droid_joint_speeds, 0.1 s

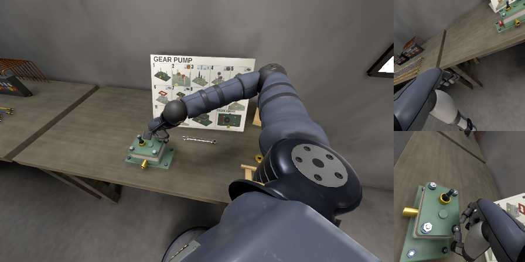R joints 90 58 -102 126 47 -62 69, 491 -185 951, 0 0 -100, 98 20 0, 9, tips 17 30 107, 18 64 108, 6 44 74, -10 40 66, -22 39 60. L joints 82 101 -67 121 105 -65 -10, 400 399 1094, 0 0 -100, -87 50 0, 96, tips 15 12 123, 21 -106 124, 4 -106 125, -13 -107 122, -28 -104 102. Torso joints 708. Base. Head -42 48. Camera 109 -53 1418, 50 -45 -74, -67 -74 0

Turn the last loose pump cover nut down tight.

[-0.04, -0.01, -0.01, -0.01, -0.05, 0.02, 0.02, 0.91, 0.000, 0.000, 0.000, 0.000, 0.000, 0.000, 0.000, 0.000, 0.000, 0.000, 0.000, 0.000, 0.000, 0.000, 0.000, 0.00, 0.00, 0.00, 0.00, 0.00, 0.00, 0.00, 0.00, 0.000, 0.000, 0.000, 0.000, 0.000, 0.000, 0.000, 0.000, 0.000, 0.000, 0.000, 0.000, 0.000, 0.000, 0.000, 0.000, 0.000, 0.000, 0.00, 0.00, 0.00]
